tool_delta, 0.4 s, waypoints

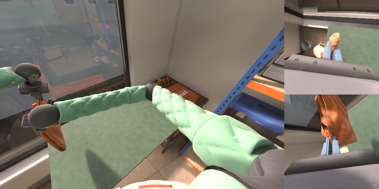R -505 450 261, -72 65 23, 67 60 43, 7. L -633 449 431, -41 91 3, 79 34 51, 8. Base. Head -12 43. Camera 879, 1 69 73, 100 -1 0

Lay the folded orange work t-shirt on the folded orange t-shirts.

R499499500500500500498 L500499500500500500496 B515503394 E500500
